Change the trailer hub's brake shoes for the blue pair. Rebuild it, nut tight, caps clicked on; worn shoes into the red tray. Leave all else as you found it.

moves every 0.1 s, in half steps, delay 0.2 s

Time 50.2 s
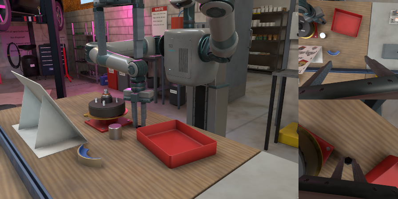C516 R489606506500600500590500457040e434525569 L481516416500600500577500436128e556476449

R500494503
R500482503
R500462503
R500432503e497456503
R500406503e499436504
R501392506
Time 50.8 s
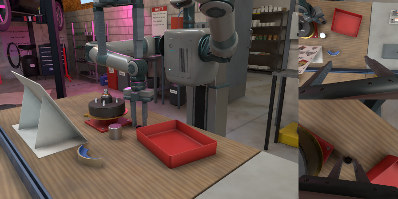C516 R489604506500600500591500457040e434524569 L481516416500600500577500436128e556476449

R498390506
R480398515
R460408524
R439412535
R427410541
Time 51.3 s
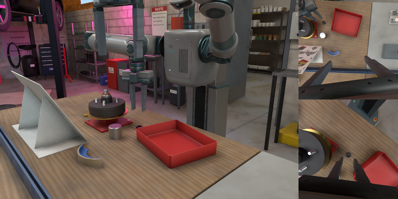C516 R488583506500600499590500457040e433510571 L481516416500600500577500436128e555476449

R422406544
R422408544
R427422541
R432442538
R426472540e474492559
